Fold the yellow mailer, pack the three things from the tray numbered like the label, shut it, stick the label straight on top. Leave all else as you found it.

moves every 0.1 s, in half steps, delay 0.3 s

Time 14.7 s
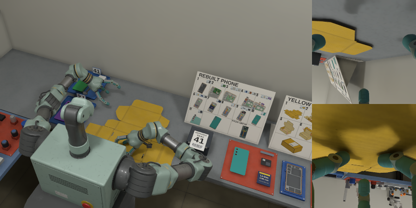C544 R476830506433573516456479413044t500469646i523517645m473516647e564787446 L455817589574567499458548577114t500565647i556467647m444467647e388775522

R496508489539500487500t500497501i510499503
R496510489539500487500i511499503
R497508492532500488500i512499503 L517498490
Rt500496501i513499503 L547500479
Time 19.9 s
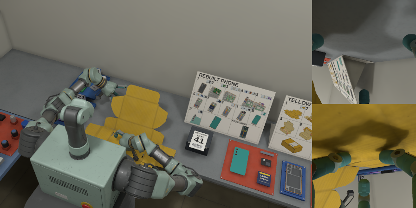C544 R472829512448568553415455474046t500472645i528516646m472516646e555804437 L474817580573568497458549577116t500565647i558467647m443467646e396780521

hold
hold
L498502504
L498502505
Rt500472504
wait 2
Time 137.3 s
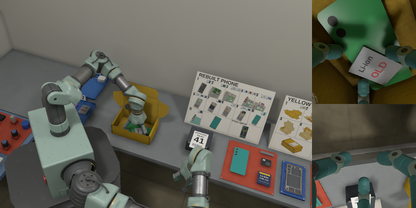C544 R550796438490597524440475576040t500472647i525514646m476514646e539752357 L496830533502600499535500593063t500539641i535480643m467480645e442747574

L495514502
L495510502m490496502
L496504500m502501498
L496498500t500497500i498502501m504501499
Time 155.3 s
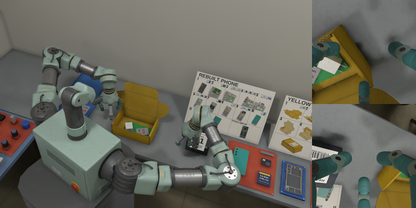C544 R552796491480597516411475539040t500472647i525514646m476514646e579752413 L459808546500600500406500534074t500545647i539478647m461478646e391736561

L530498492500512500500 B503494525
L529498493501512498500 B503494524
L528496491501512498500 B503495524
L526496492501510498500 B504495523
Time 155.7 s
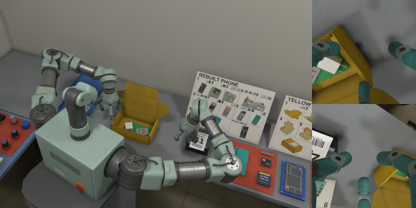C544 R550796498479597515409475533040t500472647i525514646m476514646e583752423 L459808546500600500406500534074t500545647i539478647m461478646e391735558

L527498494500510500500 B503495522
L527498494500510500500 B503495521
L526498492500510500500 B503495520
L524496491500510500500 B503495520
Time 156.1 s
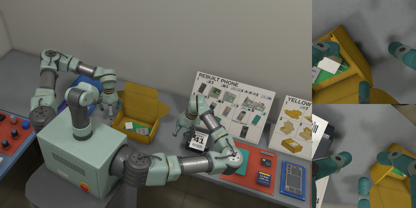C544 R548796504478597514407475527040t500472647i525514646m476514646e586752432 L459808546500600500406500534074t500545647i539478647m461478646e390735555

L520498494500508500500 B503496519
L522498495500508500500 B503496518
L518498495500508500500 B502496516
L518498495500508500500 B502496515
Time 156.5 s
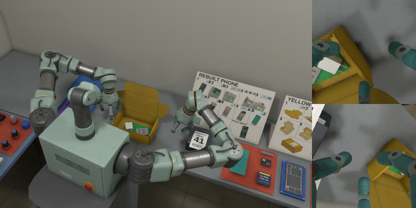C544 R545796511477597512406475521040t500472647i525514646m476514646e588752440 L459808546500600500406500534074t500545647i539478647m461478646e390735553

L518496495501508498500 B502497514
L516496494501506498500 B502497513
L512498497500506500500 B502497512
L511498494 B502498511
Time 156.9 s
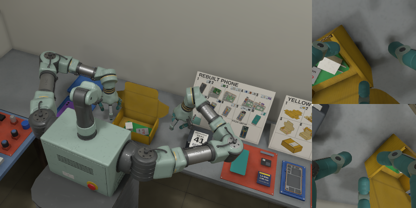C544 R544796515477597511405475518040t500472647i525514646m476514646e589752447 L459808546500600500406500535074t500545647i539478647m461478646e390735551

L511498496500504500500 B501498510
L510498498500504500500 B501498508
L506498496 B501498507
L506498496 B501499506
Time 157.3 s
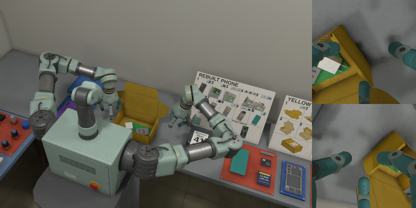C544 R542796519476597510404475514040t500472647i525514646m476514646e590752452 L459808546500600500406500534074t500545647i539478647m461478646e390735549

L503498497500502500500 B500499505
hold
L501498498
hold
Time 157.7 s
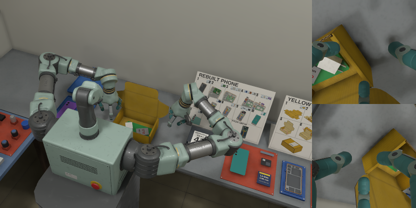C544 R541796520476597510404475512040t500472647i525514646m476514646e590752455 L459808546500600500406500534074t500545647i539478647m461478646e390735548

L501498498
hold
hold
Lt500502501i502499501m498499501
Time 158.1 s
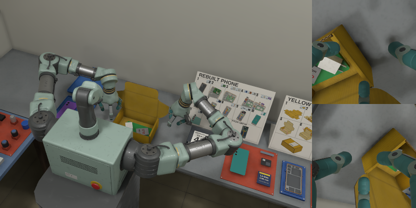C544 R541796521476597510404475512040t500472647i525514646m476514646e590752455 L459808546500600500406500535074t500545647i539478647m461478646e390735548

Lt500511502i510494502m490494502
Lt500523502i520488502m479488502
L498498499t500528500i523487500m477486500
Lt500522499i522487498m478487498
Lt500512498
Lt500508498i507496498
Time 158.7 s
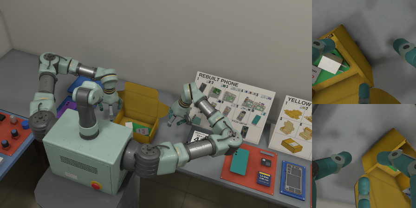C544 R541796521476597510404475512040t500472647i525514646m476514646e590752455 L459808546500600500406500535098t500557649i549472649m451472649e390735548

hold
Lt500502499
R501498512506498507500t500497500i502501500m497502500 Lt500497500i498501500m503502500
R508502536514492522500 L500502500
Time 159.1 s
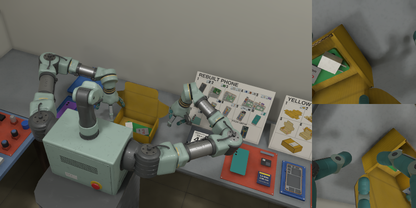C544 R541796521476597510404475512040t500472647i525514646m476514646e590752455 L459808546500600500406500535142t500580647i571459647m429459647e390735548

R513506559524486535500t500495500i504502500m496503500 L499504502t500495500i496502500m504502500
R516512573527484543500m497502500 L501508503t500497501i496502501m503502501
R514512576531484544500t500495500i505503500m496502500 L501506503t500490503i488507504m512507504
R513512578531484544500 L502506501t500497499i497502499m503502499
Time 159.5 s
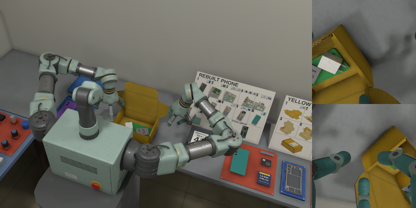C544 R541796523472595512405471510044t500470647i526515646m474515646e590753455 L459808546500600500406500535142t500580647i569460647m431460647e390735548

R511510577531484544500t500495500i505503500m495503500 L499506502m500500498
R511510577531484544500m496502500 L499506502t500501498i502499497m498499497
R508512576531484544500t500495500i504503500m495503500 L499506502t500498500i498501499m502501499
R505514572531484544500i503502500 L499506502t500495500i497502500
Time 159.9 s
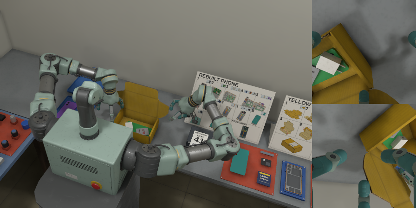C544 R543798536448582523415448494054t500465647i531518646m470517646e588761454 L460810547500600500406500535125t500572648i561465649m440465649e391736548

R488516565527486538500 L499506502t500494500i495503500m504503500
R463520554517492525500 L499506502
R453518536510496511500 L501506503i496503500m504502500
R461510518 L499506502t500498500i497502500m504502500
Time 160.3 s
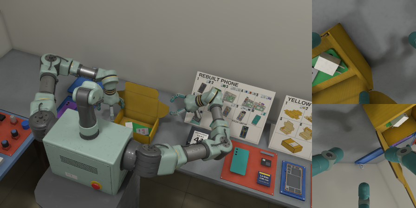C544 R544800549426561529433430476065t500459647i535521646m465520646e582769462 L460811547500600500406500535125t500571647i561465647m439465647e391737548

L500506500t500498500i496502500m505502500
L500506500t500497500m504502500
L502512501t500496500
L500520500t500496500
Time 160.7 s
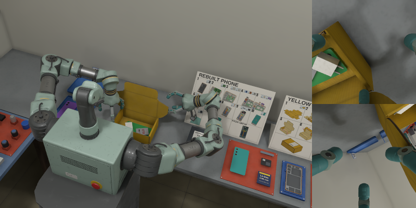C544 R539803557419550530442425468067t500459647i536521646m464521646e576773469 L460812548500600500406500535115t500567647i556468646m443467647e391738549

R494498484 L498522499t500499500i496502500m504502500
R487498461i501500500 Lt500495501i491506501m509505501
R473498444 Lt500499500i499501501m500500501
R460498438
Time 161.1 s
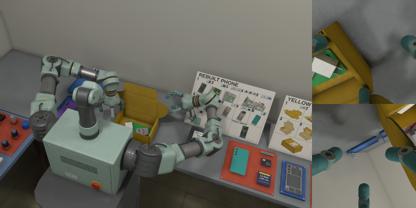C544 R538803557419550530442425468067t500459647i536521646m464521646e576774469 L461815549500600500406500535107t500562647i553469646m448470646e392739549

R446498450 Li498499501
R433498464i503502501
R427496487i503503501
R424496508i504504501
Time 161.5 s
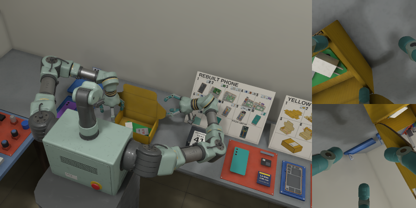C544 R536803551419550530442425468066t500459647i535520646m464521646e579777461 L461815549501600500406501535105t500560647i553470646m448470646e391740549

R430496530
R440498546i504506501 Li498499501
R459498556i502505501
R480498559 Li497499502m500500501
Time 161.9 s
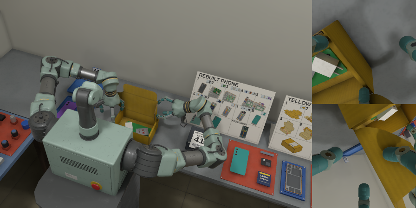C544 R524803546419550530442425468065t500459647i534518646m464521646e579780458 L461815549501600500406501535106t500561647i553470646m447470646e391740549

R496498557i498502500
R504498554i497500500
R504498545i495499499 Li497500501
R503498528
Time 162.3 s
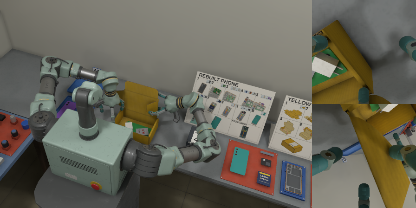C544 R517803554419550530442425468070t500459647i540523647m464521646e574780467 L461815549502600500406502535106t500560647i553470646m448469646e391740549

Ri493498499
Ri493497499 Li496500501
Ri492497499
Ri491496499 Lm500501501
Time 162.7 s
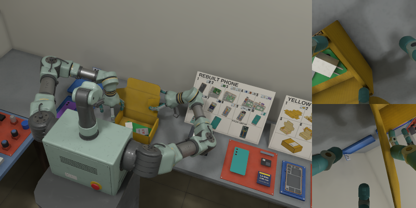C544 R517803562419550530442425468071t500459647i541524647m464521646e570778474 L461815549502600499406502535106t500560647i553469647m447469647e391740549

Ri491496499 L496514498i496501501
Ri491496499
Ri492496499
Ri492496499
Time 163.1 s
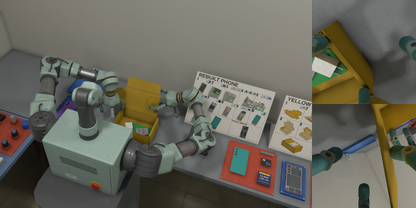C544 R517803562419550530442425468070t500459647i539523647m464521646e570778474 L461815549502600499406502535106t500560647i553469647m447469647e391740549

R500498485i492496499
R498498455 Lm501500501
R503498429i493496499 Li496502500
R514498414
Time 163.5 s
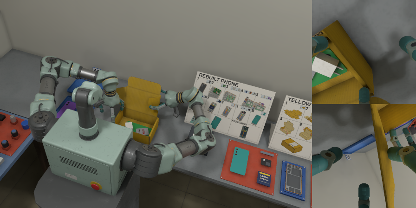C544 R517803562419550530442425468068t500459647i537522647m464521646e570778474 L461815549502600499406502535106t500560647i553469647m447470647e391740549

R536498420i498497499
R558498434i500499499
R562498455i503501500 Lm501500500
R542498475i505503501 Li495502501
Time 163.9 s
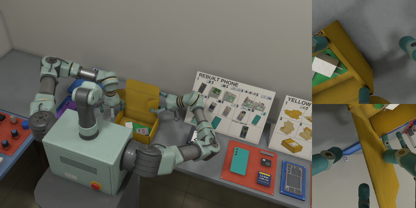C544 R517803555419550530442425468064t500459647i531520646m464521646e575780466 L461815549502600500406502535106t500560647i553469646m447470647e391740549

Ri505503501
hold
hold
hold
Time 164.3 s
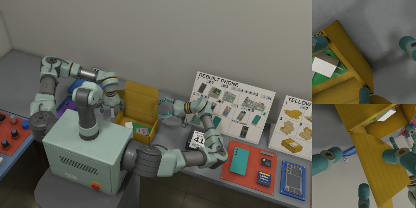C544 R527803544419550531442425468064t500459647i533519646m464521646e581779456 L461815549502600500406502535106t500560647i553469646m447470646e391740549

Li494502502
R497498501
R495498502 Li494503502m502500501
hold
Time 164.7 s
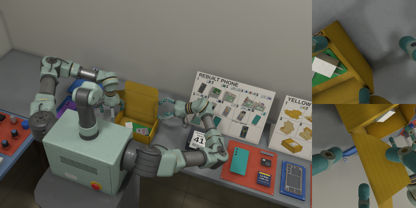C544 R528803544419550530442425468067t500459647i536521646m464521646e581779456 L461815549502600499406502535106t500560647i553469646m447470646e391740549

hold
hold
Lm502500502
hold
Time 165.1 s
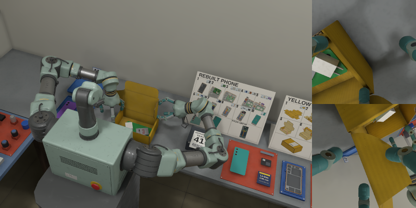C544 R527803544419550530442425468067t500459647i536521646m464521646e581779456 L461815549502600499406502535106t500560647i553469647m447470646e391740549

R509500489498500499500t500503500i497498500m503498500 L494500499502506490500t500498500i496502501m504502501
R526502470495502498500t500507499i493496499m507496499 L491474500501516468500t500494500i492504500m509504500
R527508451484510493500t500502500i499499500m501499500e521494457 L479448502500524445500t500490500i487507500m514507499
R505512434468520483500t500506499i494496499m506496499e526488452 L465424504501530430500t500486499i482510498m518510498
R480520427454530475500t500501500i500500501m501500500 L448418509500532426500t500503500i504498500m495497500
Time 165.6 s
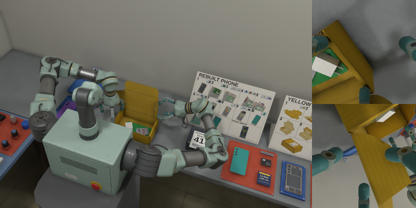C544 R528803544419550530442425468064t500460647i534520646m465520646e581779456 L461815549504600499407504536103t500559647i552470647m449471647e391740548

R465524425448536470500t500503500i497498500m504498500 L435422519501532424500t500507500i509495500
R462526428445538471500i500500501m501500501 L439430534499532425500t500507500i510495500m489494500
R462528428445540471500t500503499i496497499m504498499 L453440551499532425500
R464532442455532478500t500500501i500500501m500500501 L477452566499532425500t500499500i500500499m500500499
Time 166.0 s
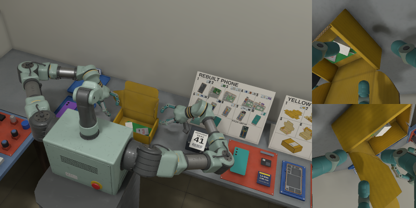C544 R529806533428563528432427489054t500465646i530517646m470517646e585777448 L456803550541591495423538551084t500552647i542475647m458476647e366744541

R468536468472520485500t500499500i501500500m499500500 L500460579501532424500i499500500m501501500
R474536490i501501500 L519468581501532424500t500497500i497501500m503502500
R482530501 L535472579502532422500t500493500i493504500m507504500
R490526502 L549478561501526435500t500498500i497502500m503502500
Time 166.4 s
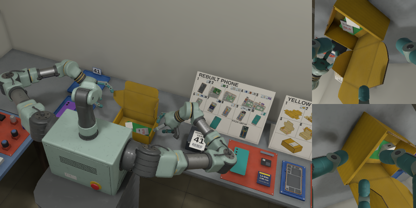C544 R523812522445581521423441524050t500467647i529516647m472517646e587773447 L450793558574566483456565562095t500556646i548472646m452472646e348750529

R496522500 L564482538501516454500t500501500i501499500m499499500
R497516497 L577486508501508478500t500503500i503498500m497498500
L588490485
R497510497i500499501m500499501 L595496474
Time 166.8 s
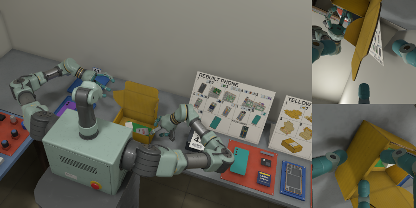C544 R521817522446582519423443528052t500466646i529517646m471517646e586775449 L456788571590531469497575566085t500551647i544475646m456475646e357762533

Ri501498501 L597498469
L579498474
Ri501497501 L549498483
Rm500497501
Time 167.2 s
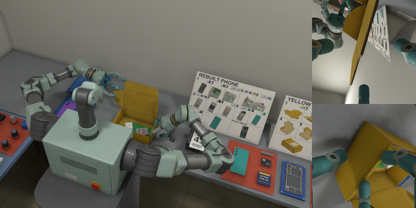C544 R521818522446582520423442527053t500466646i529519646m470518646e585776448 L471787569591526467502575566091t500554647i546473646m454473646e367767537

Ri501496501
hold
Ri501496501
Ri501496501m500497500
